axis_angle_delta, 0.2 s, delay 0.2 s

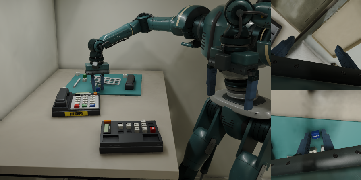R 367 -522 26, -1 1 -100, 96 -29 -1, 30. L 397 309 238, 0 0 -100, 0 100 0, 110. Base. Camera 980 802 497, -50 -80 -32, -85 53 1

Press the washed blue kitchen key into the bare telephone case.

right position: 0.0 0.0 0.0; gripper: 0.0
left position: 0.0 0.0 0.0
